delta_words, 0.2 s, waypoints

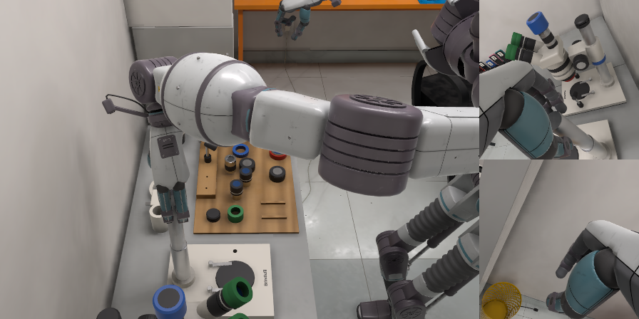R 163 840 1470, -18 98 3, -97 -18 16, 15, tips 22 33 154, 23 83 155, 9 55 93. L -141 741 624, 0 100 1, -31 -1 95, 39, tips 21 -28 153, 34 -87 155, 9 -87 155. Base. Camera 1893, 0 70 71, 100 0 0

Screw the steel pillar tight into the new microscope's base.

R right 0 open 1t500500500i500500500m500500500 L right 1 down 1 near 1 tipaway 0t500500500 B500500500
